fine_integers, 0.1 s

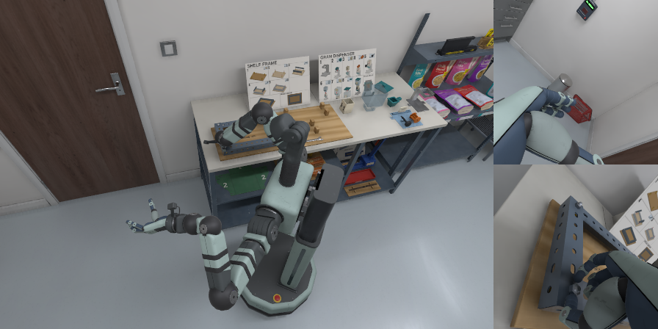R 448 -237 884, -1 1 -100, 19 -98 -1, 7, tips 12 28 90, 17 59 91, 6 37 59, -8 35 52. L 463 397 1181, 93 -38 -5, -34 -88 34, 81, tips 13 10 103, 18 -89 104, 3 -89 105, -11 -90 102. Base. Camera -39 751 2081, 22 -60 -77, -92 -39 4
44828,-23686,88380,-31180,-2923,165,732,1247,2822,8956,1712,5895,9148,560,3733,5916,-843,3522,5181,46296,39658,118122,19719,-429,17594,8060,1262,1028,10332,1774,-8900,10427,335,-8950,10526,-1056,-9013,10209,0,0,0

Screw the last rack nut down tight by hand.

44828,-23702,88386,-31184,-2920,164,0,332,3387,8906,2634,5334,9099,562,3734,5838,-841,3519,5118,46291,39637,118131,19731,-446,17600,8060,1262,1028,10332,1774,-8898,10427,335,-8947,10526,-1056,-9014,10208,-1,-2,-2
